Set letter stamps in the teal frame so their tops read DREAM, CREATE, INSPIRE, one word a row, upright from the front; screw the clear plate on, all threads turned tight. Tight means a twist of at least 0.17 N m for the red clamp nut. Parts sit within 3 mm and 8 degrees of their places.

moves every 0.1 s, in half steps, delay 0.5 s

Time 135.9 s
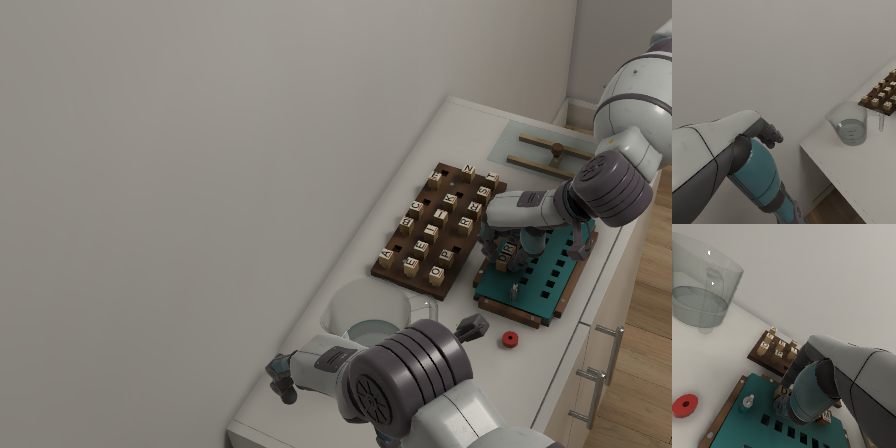C548 R544796486489599504415488551003t521542653i524575655m509555580e638743566 L486731382501600499577499436119t522514652i530370654m506370654e571709277

hold
Rt500499500i500501500
Rt500499500i500501500
Rt500497500i500503500
hold
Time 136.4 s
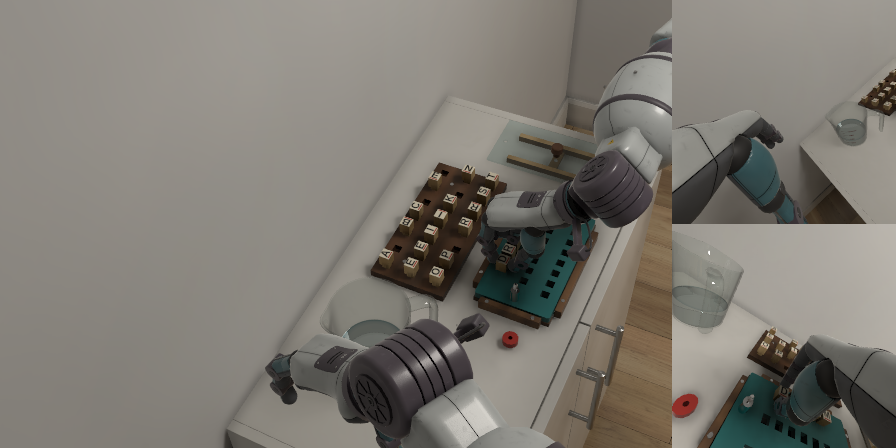C548 R544796486489599504415488551005t521541653i524576655m509555580e638743566 L486731382501600499577499436119t522514652i530370654m506370654e571709277

Rt500497500m500500502
Rm500499508
R500496500m500498509
R500488500m500500506
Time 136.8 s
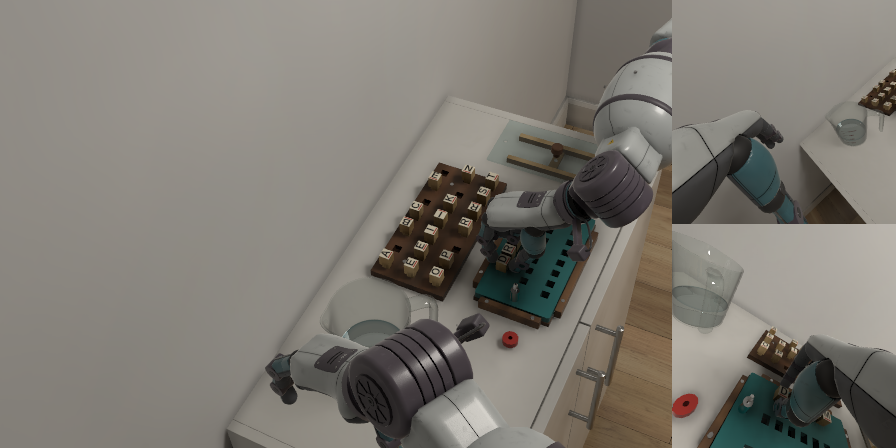C548 R544796486489599504415488551007t521539653i524578655m509555580e638743566 L486731382501600499577499436119t522514652i530370654m506370654e571709277

R495474501m500502504
R484460504m500500503e496472500
R462462510498498499500m500500503e490470497
R433476518499496497500m500500502e478482487
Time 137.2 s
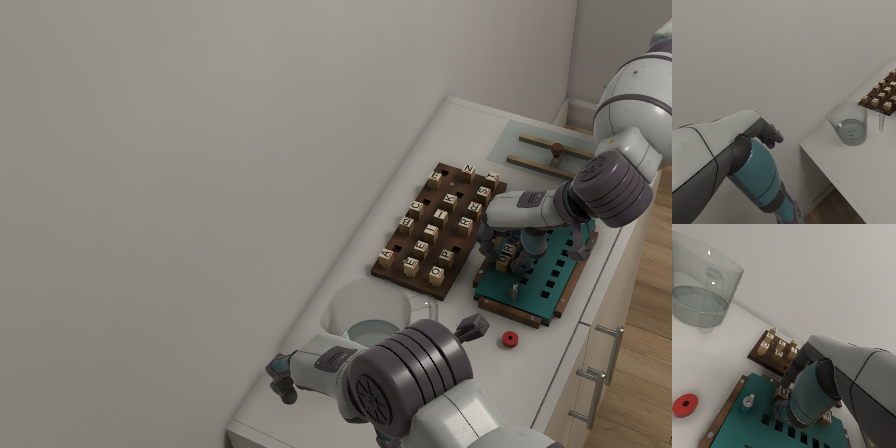C548 R544796486489599504415488551011t521536653i524580655m509554585e638743566 L486731382501600499577499436119t522514652i530370654m506370654e571709277

R411492523499496497500m500500502e469494481
R405498527499496497500e467496480
R410502525499496497500e469500481
R418504523498496499500e468502479
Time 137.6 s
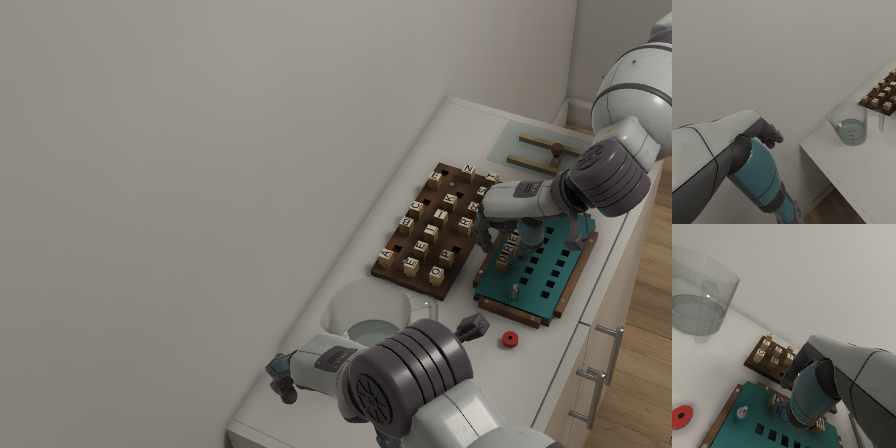C548 R541789487489599504415488551011t521536653i524580655m509554591e637740566 L486731382501600499577499436119t522514652i530370654m506370654e571709277

R436516517498496499500
R461532511
R482536506
R495528501
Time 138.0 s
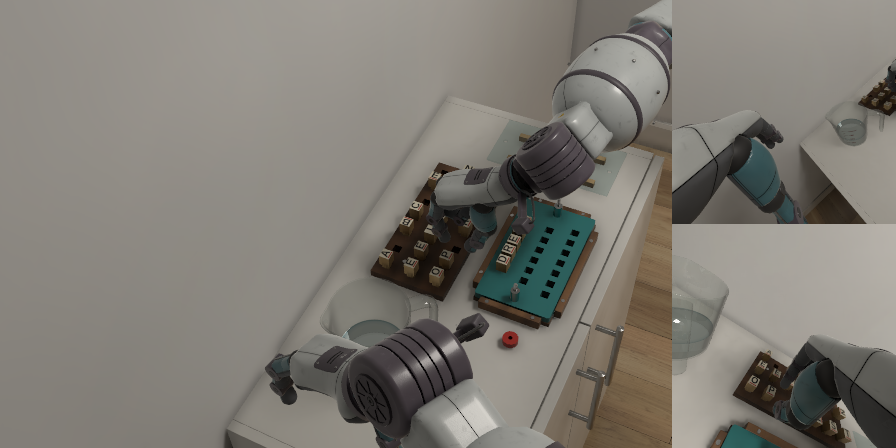C548 R523788492492600503413491548011t521536653i524580655m509554593e631737563 L486731382501600499577499436119t522514652i530370654m506370654e571709277

R500518500
R500510500
R500504500
hold
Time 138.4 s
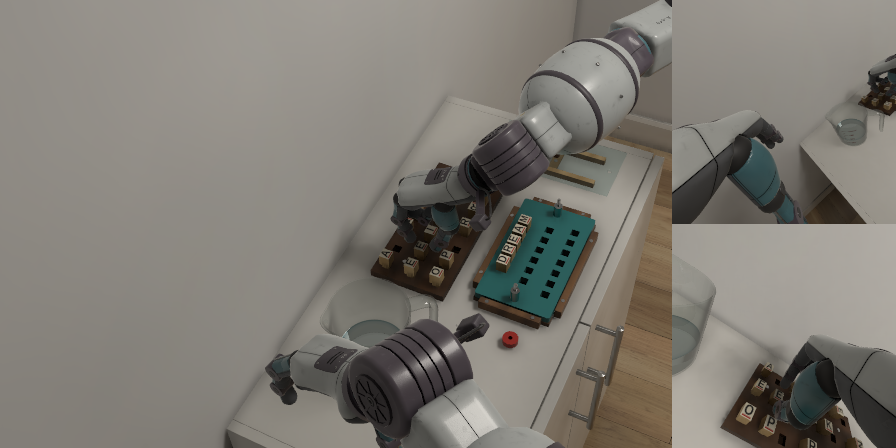C548 R511792495494600502412493546011t521536653i524580655m509554593e626739559 L486731382501600499577499436119t522514652i530370654m506370654e571709277

hold
R502502501t501502500i500498500
Rt501505500i500495500
hold
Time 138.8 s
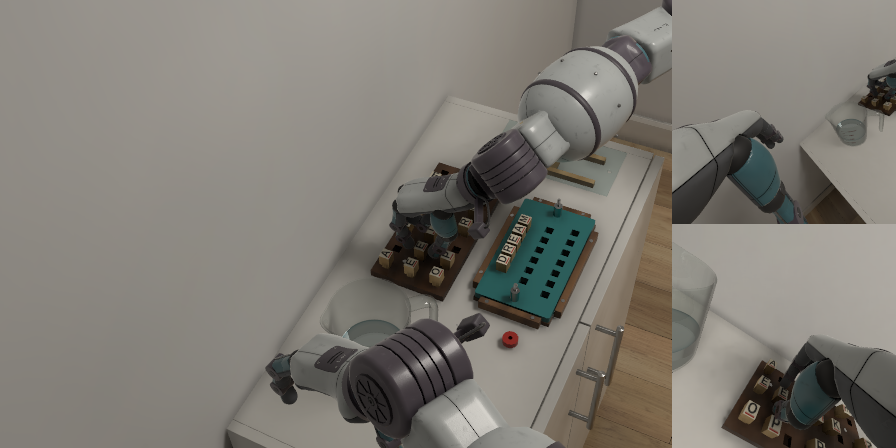C548 R511796495493600503412493546011t521536653i524580655m509554593e626742559 L486731382501600499577499436119t522514652i530370654m506370654e571709277

R500498500t500504500i500495500
R500490500t500499500i500499500
R500478500t500503499i501496499m500500499e498482499
R503458499t500507498i501493498m500500496e502470504
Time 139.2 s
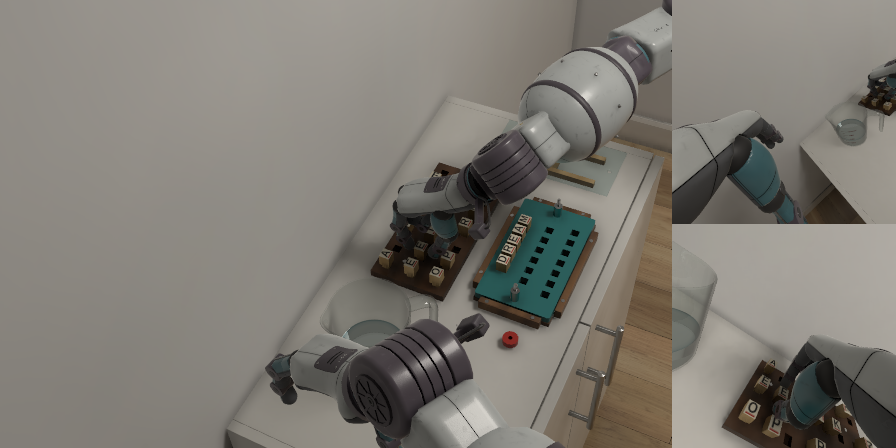C548 R511796495493600503412492546009t521537653i524579655m509554593e626742559 L486731382501600499577499436119t522514652i530370654m506370654e571709277

R511442502t501510497i501492497e508466507
R540446508500502500500m500500496e526472518
R570458512t501509498i501492498m500500496e547476531
R592480518i501491498m500500496e563488538
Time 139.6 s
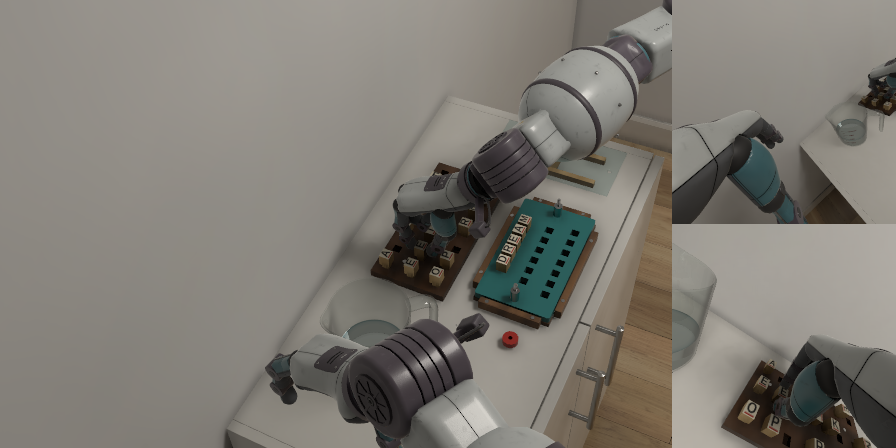C548 R511795495493600502412493546005t521539653i524576655m509554593e626742559 L486731382501600499577499436119t522514652i530370654m506370654e571709277

R598494519499502497500m500500496e568496539
R601500519m500500496e572498536
R601502519501502498500e576500537
R601500519m500500496e578500533
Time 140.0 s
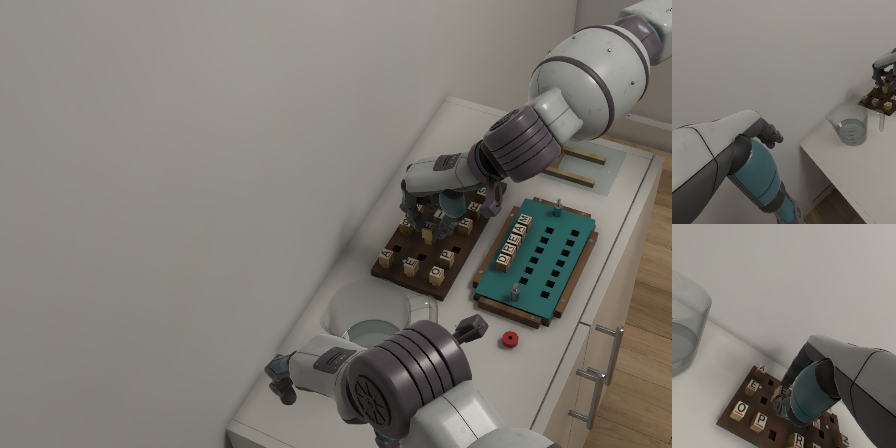C548 R517784496492600503412492547003t521541653i524575654m509554588e628735561 L486731382501600499577499436119t522514652i530370654m506370654e571709277

R601502519499502497500e581502532
R593504516e577502528
R582512515499502497500t502509498m500501498e566504519
R555524510e549510516
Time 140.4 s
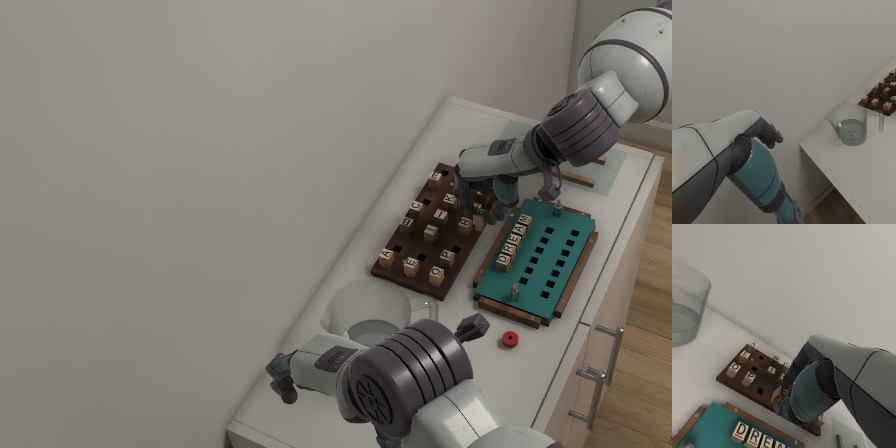C548 R538782500492600503413492548003t521541653i524574655m509554583e643734569 L486731382501600500577499436119t522514652i530370654m506370654e571709277

R531536507e526518507
R512536503e509518501
R503524499
R500514500
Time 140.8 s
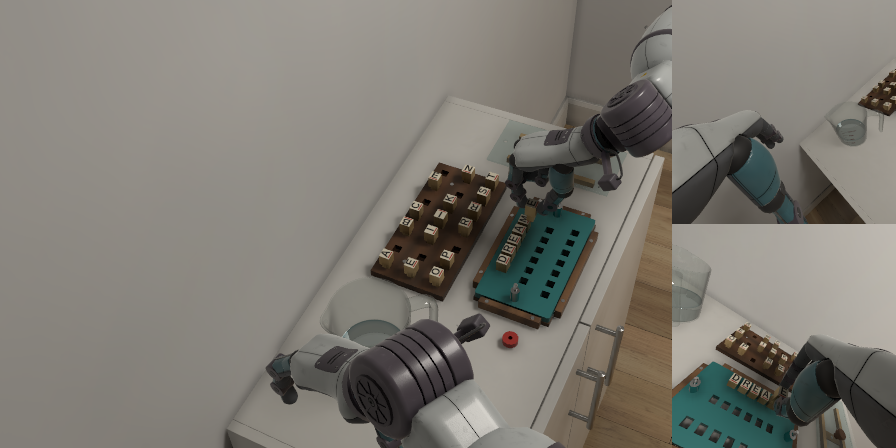C548 R558782503492600503413492549003t521541653i524574655m509554580e661735576 L486731382501600500577499436119t522514652i530370654m506370654e571709277

R500508500
hold
hold
R500504500
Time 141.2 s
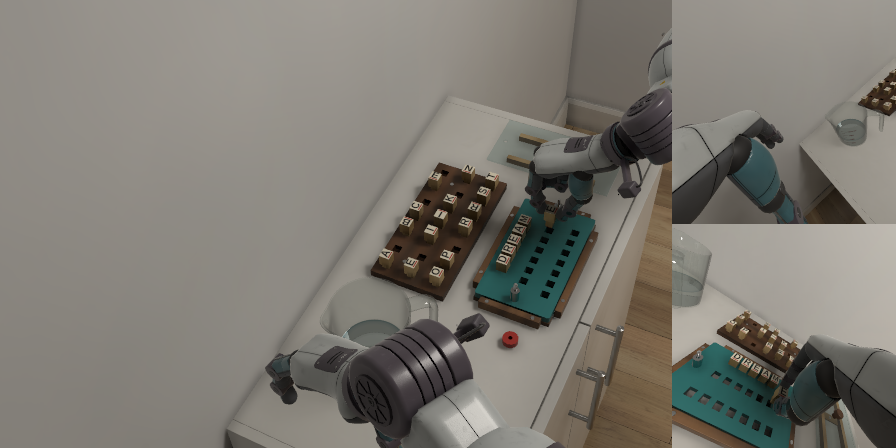C548 R564789504493600503413492550003t522541653i524574655m509555578e668738578 L486731382501600499577499436119t522514652i530370654m506370654e571709277

R501508498497500501500
R503508499
R502506501
R499506502500502500500
R497508501
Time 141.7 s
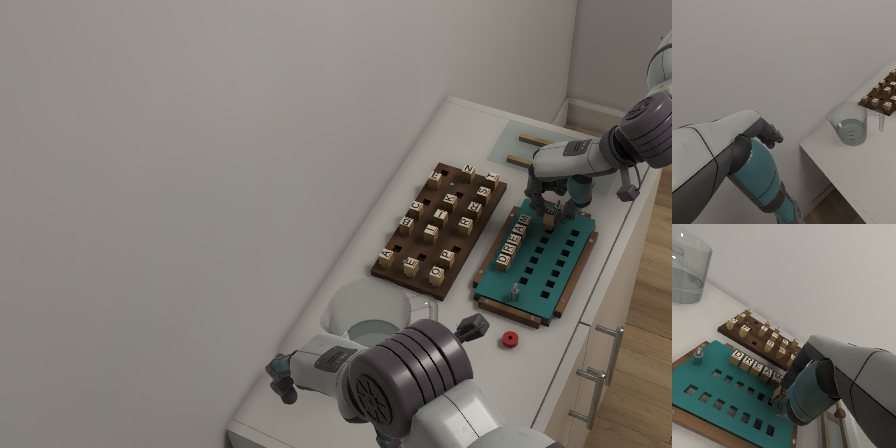C548 R564790505493600503413493549003t522541653i524574655m509555578e668739578 L486731382501600499577499436119t522514652i530370654m506370654e571709277

R498508499
R501510498
R503510499
R500512500
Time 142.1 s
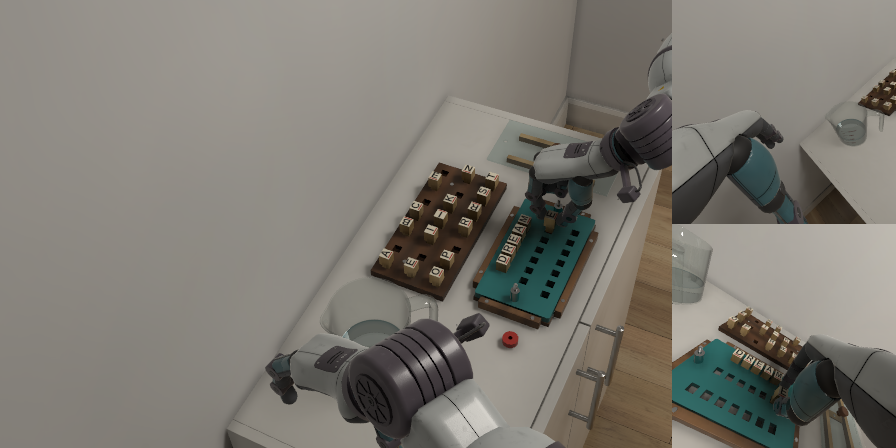C548 R565792504493600502413493550003t522541653i524574655m509555578e669740578 L486731382501600499577499436119t522514652i530370654m506370654e571709277

R500512500
R500510500
R500506500
hold
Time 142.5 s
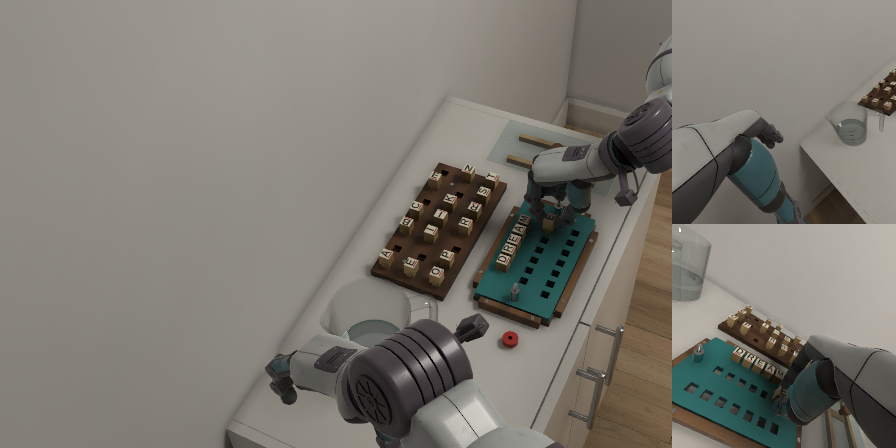C548 R564794504493600502414493550003t522541653i524574655m509555578e668741578 L486731382501600499577499436119t522514652i530370654m506370654e571709277

R500502500
hold
hold
Rt501505499i501496499
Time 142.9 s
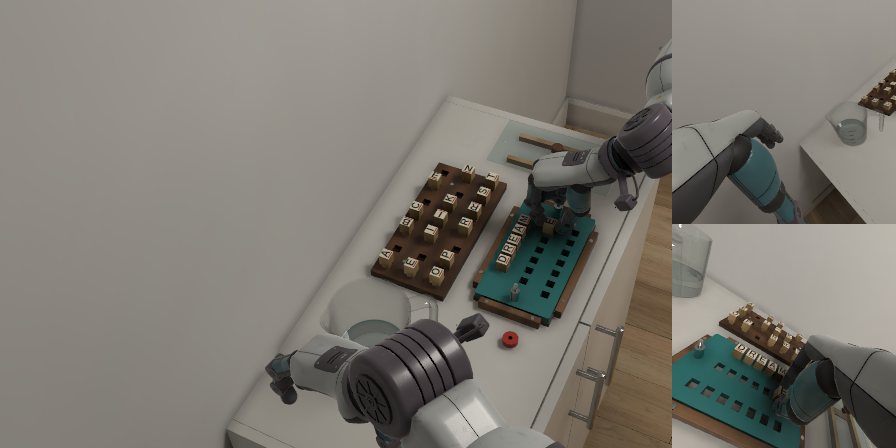C548 R564796504493600502414493550003t522541653i524574655m509555578e668743578 L486731382501600499577499436119t522514652i530370654m506370654e571709277

Rt500501500i500499500
Rt500499500i500501500
hold
Rt500499500i500501500
Rt500499500i500501500
Rt500495500i499504500
Ri499504500
Rt500495500i499504500
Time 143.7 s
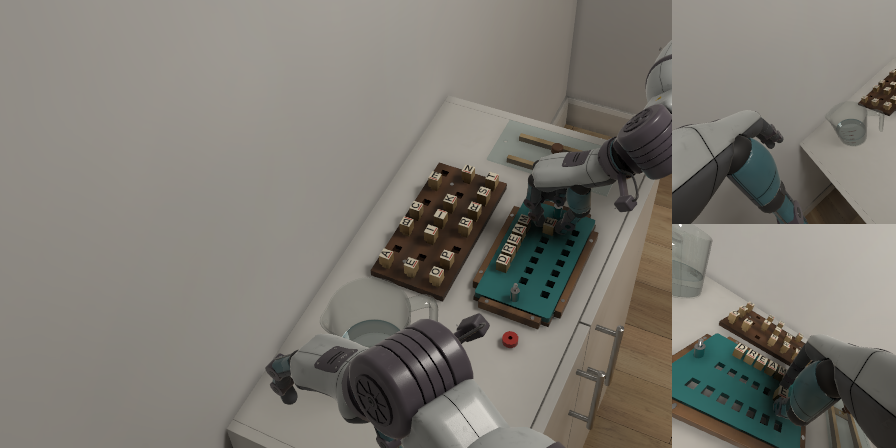C548 R564796504493600502414493550006t521540653i524576655m509555578e668743578 L486731382501600499577499436119t522514652i530370654m506370654e571709277

hold
R500496500t501498500
R500488500
R495472504t500501500m500500501e499478502
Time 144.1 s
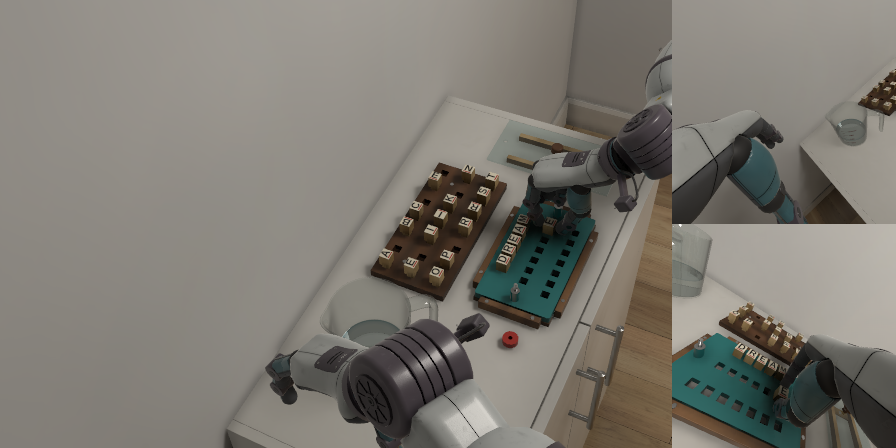C548 R564796504493600502414493550009t521537653i523578655m509555578e668743578 L486731382501600499577499436119t522514652i530370654m506370654e571709277

R490458513i500499500m500499507e502468501
R477460530500498500500m500498509e511472504
R457476556500496500500t500501500m500499509e513486501
R444494574m500500506e516496505
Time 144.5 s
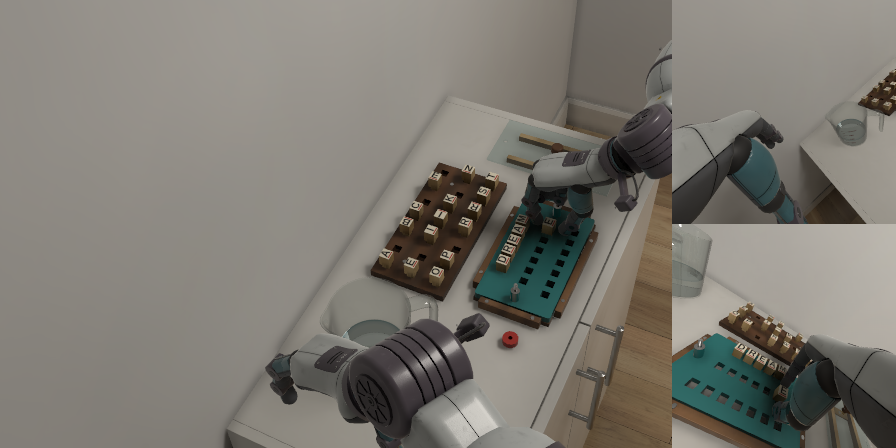C548 R564796504493600502414493550014t522534653i523581655m509555578e668743578 L486731382501600499577499436119t522514652i530370654m506370654e571709277

R437498581502498501500m499501504e511498502
R442502577502496501500m499500503e506504501
R447502568m500500503e500504500
R459518552502498501500e502512501
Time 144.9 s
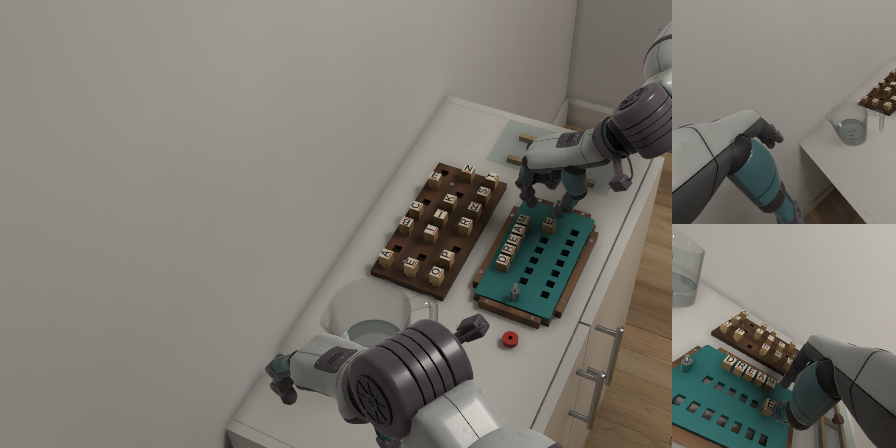C548 R561788509493600502413493549012t522535653i523581655m509554586e669738578 L486731382501600499577499436119t522514652i530370654m506370654e571709277

R473528533e498514499
R488536516e500518500
R497532505e500518500
R499516502
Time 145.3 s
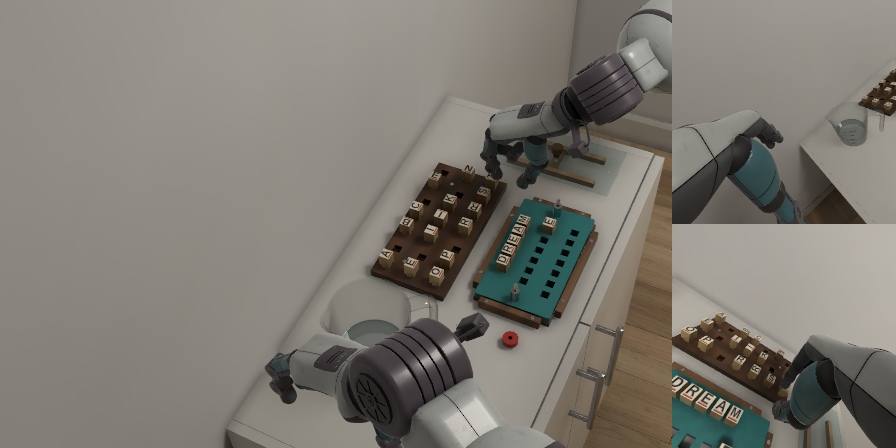C548 R548788525494600502412493547011t522535653i523580655m508554592e671737579 L486731382501600499577499436119t522514652i530370654m506370654e571709277

R501510498
hold
R500502500
hold
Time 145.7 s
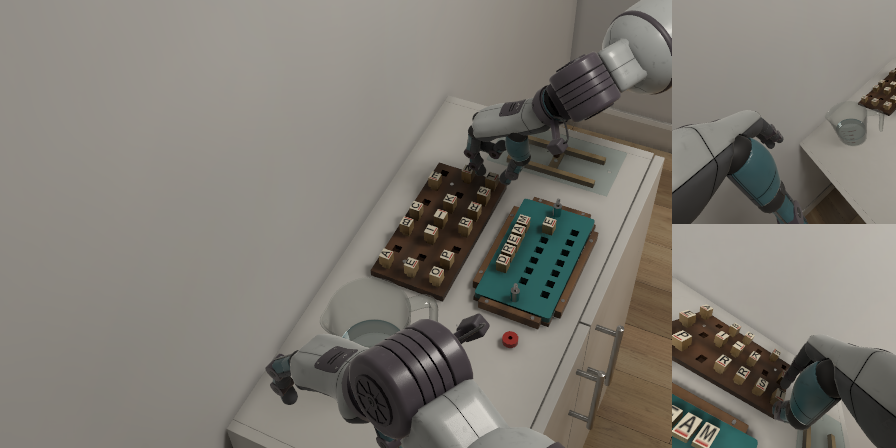C548 R543794532494600503412493547011t522535653i523580655m509554593e670740578 L486731382501600499577499436119t522514652i530370654m506370654e571709277

hold
hold
Rt500503500i501496500
R499498502t500505500i501494500
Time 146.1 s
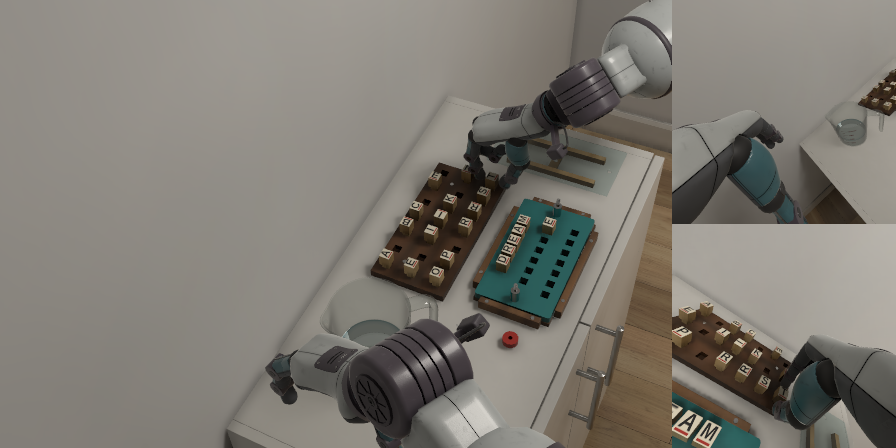C548 R543796532493600503412492547011t522535653i523580655m509554593e670741578 L486731382501600499577499436119t522514652i530370654m506370654e571709277

Ri501494500
R500494500t499504500i500495500
R500486500t500501499i500498499
R501476498t501504499i501495498m500500498
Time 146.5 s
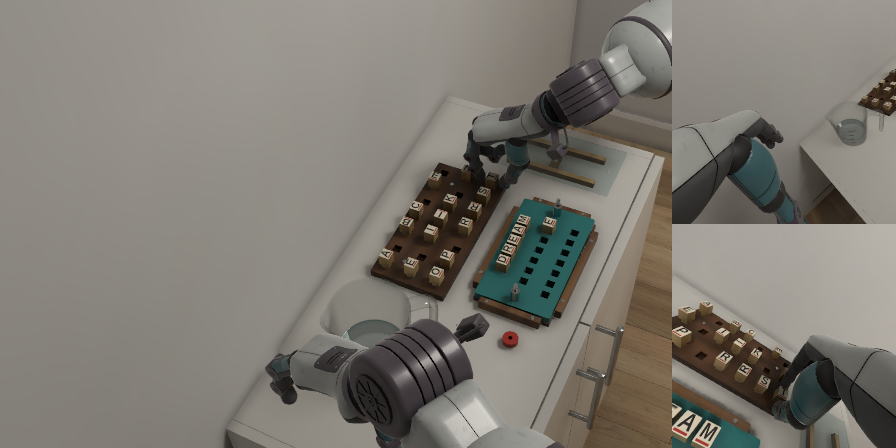C548 R543796532493600503412492547011t522535653i523580655m509554593e671742578 L486731382501600499577499436119t522514652i530370654m506370654e571709277

R503456495t501508498i501492497m500499496
R509440485t501510498i501491498e502466501
R525448454m500500496e496468500
R543468425500502500500m500500496e488480497
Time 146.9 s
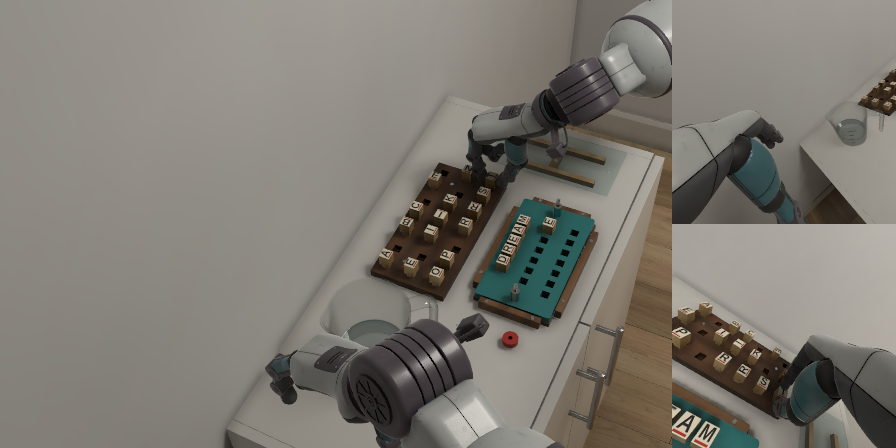C548 R543795532493600503412493547005t521539654i524575656m509554593e671741578 L486731382501600499577499436119t522514652i530370654m506370654e571710277

R550488409m500500496e480490495
R551494407500504500500m500500496e474492493
R551504412e469498493
R547510418499502497500m500500496e462498489
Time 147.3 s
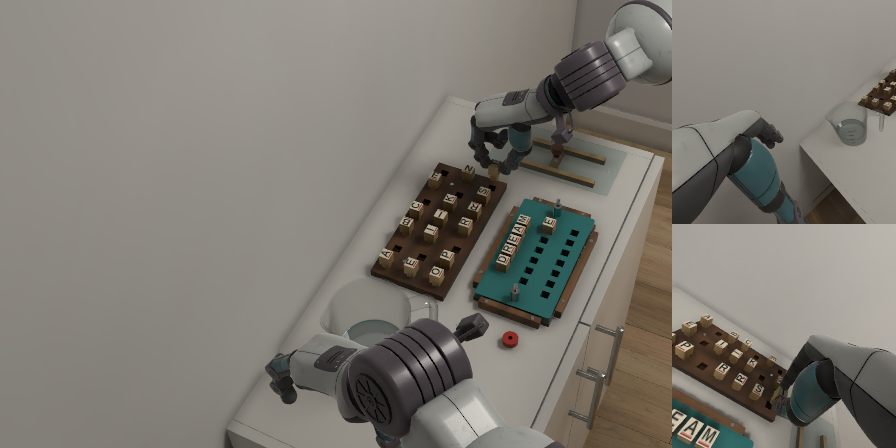C548 R545785530493600503412492547003t521540653i524574655m509553589e671737579 L486731382501600499577499436119t522514652i530370654m506370654e571709277

R532522442
R517534464
R509538485m500501498
R503528495
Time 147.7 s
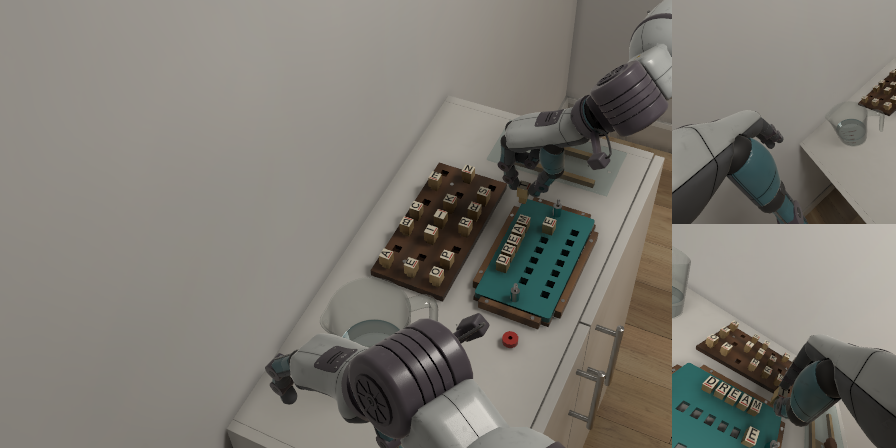C548 R555782510492600503413492549003t521540653i524574655m509554584e667734578 L486731382501600499577499436119t522514652i530370654m506370654e571709277

R500516500
Rm500501499
R500502500
hold
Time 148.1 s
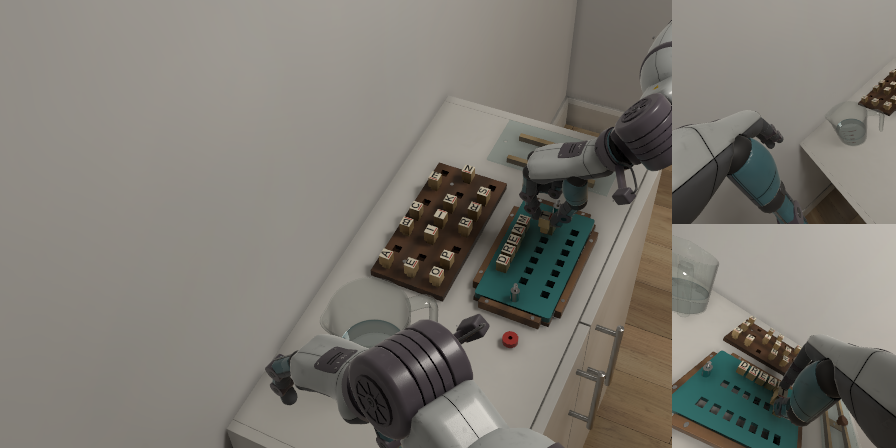C548 R561787499493600503413492549003t521540653i524574655m509554581e661736576 L486731382501600499577499436119t522514652i530370654m506370654e571709277

hold
hold
R500500500499502502500
R498502499498504503500
R497504501498504503500
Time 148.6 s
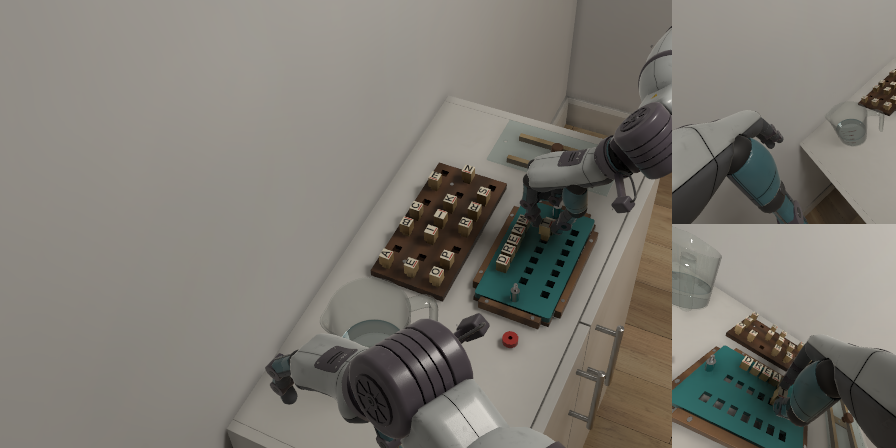C548 R562790499493600503413493549004t521540653i524574655m509555579e661739576 L486731382501600499577499436119t522514652i530370654m506370654e571709277

R499506502
R500506500
R501506498
R500508500
R500510500
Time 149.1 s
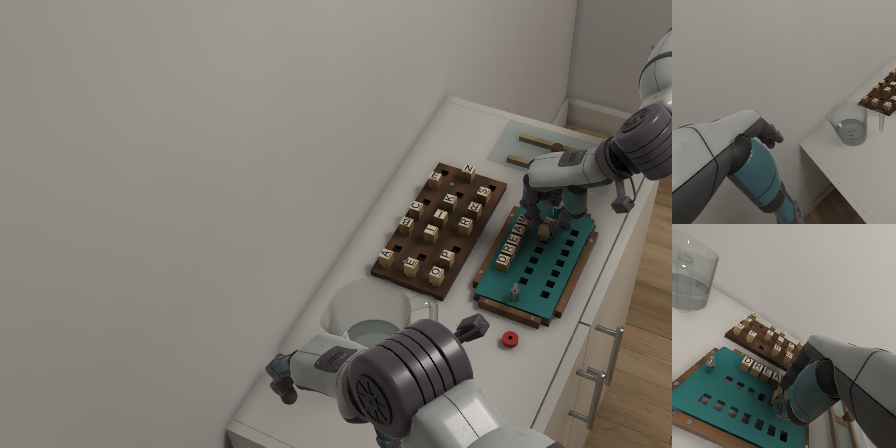C548 R561791499492600502414492551004t521540653i524574655m509555579e661739576 L486731382501600499577499436119t522514652i530370654m506370654e571709277

R500510500
R500510500e500498500
R500510500
R500510500
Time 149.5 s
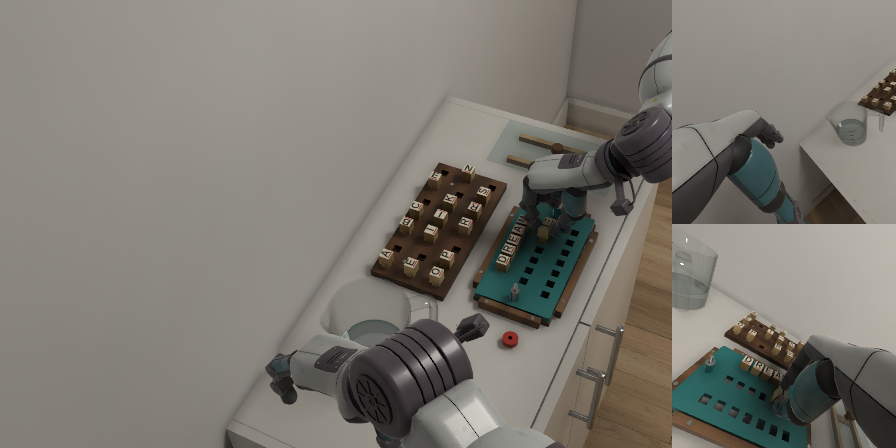C548 R561792499491600502414492551004t521540653i524574655m509555579e661740576 L486731382501600499577499436119t522514652i530370654m506370654e571709277

R500510500
hold
hold
hold
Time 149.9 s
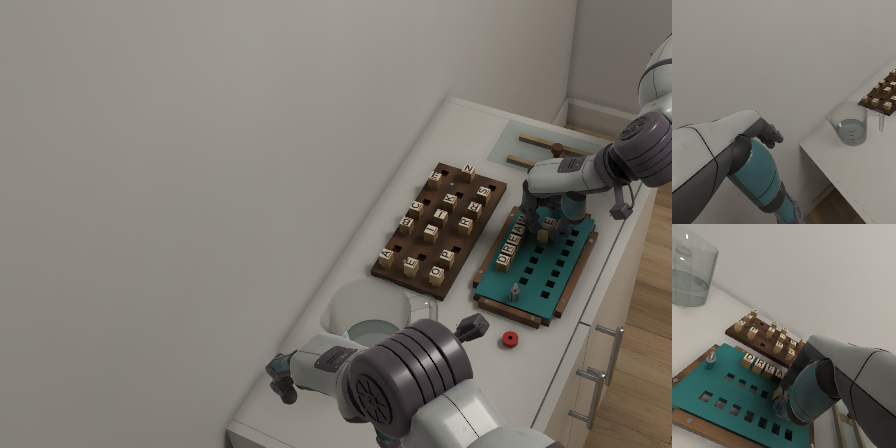C548 R561794499491600502414492551004t521540653i524574655m509555579e661741576 L486731382501600499577499436119t522514652i530370654m506370654e571709277

Rt501504499i501496499
Rt501500500i500499500
Rt500499500i500501500
hold
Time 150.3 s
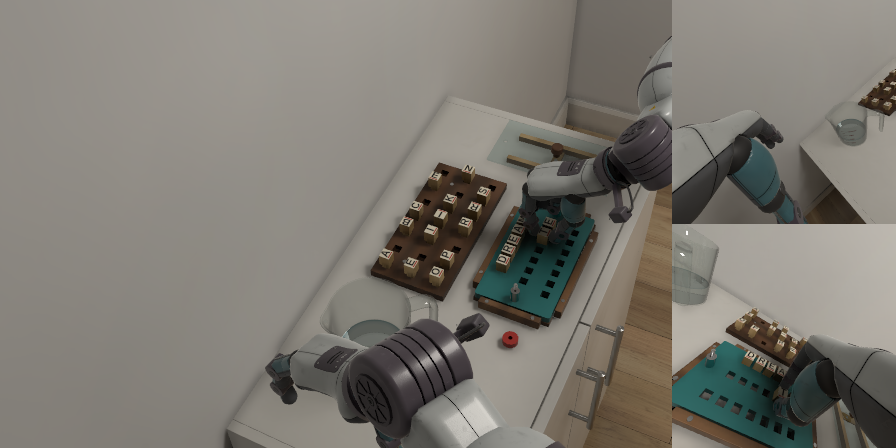C548 R561796499491600502414492551004t521540653i524574655m509555579e661742576 L486731382501600499577499436119t522514652i530370654m506370654e571709277

Rt500499500i500501500
Ri500501500
Rt500495500i499505500m500500501
Rt500496500m500500502
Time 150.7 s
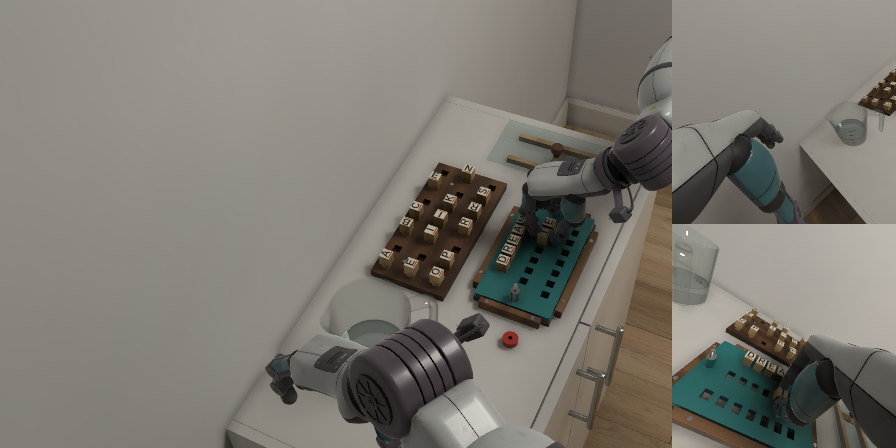C548 R561796499491600502414492551006t522539653i524574656m509555579e661742576 L486731382501600499577499436119t522514652i530370654m506370654e571709277

Rt500498500m500499509
Rt500501500i500503500m500499506
Ri499503500m500497506
Ri499504500m500499505
